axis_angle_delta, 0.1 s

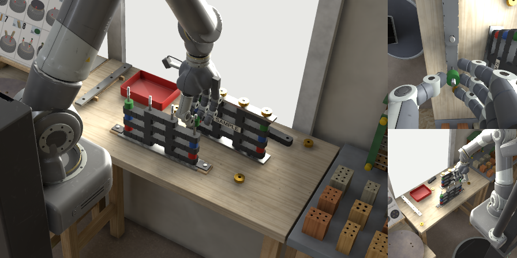R 496 -77 1009, 2 0 -100, 100 -2 2, 19, tips 0 -21 175, 30 17 177, 0 21 179, -30 15 177. Base. Camera -554 -716 1975, 66 40 -63, 56 -83 6

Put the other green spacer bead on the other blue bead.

position: 0.0 0.0 -2.6; rotation: -0.11 -0.87 -0.49 0.1; gripper: 0.4; thumb: 0.0 0.5 -0.2; index: 0.0 0.0 0.0; middle: 0.0 -0.8 -0.3; ring: 0.0 0.0 0.0
base: 0.0 0.0 0.0
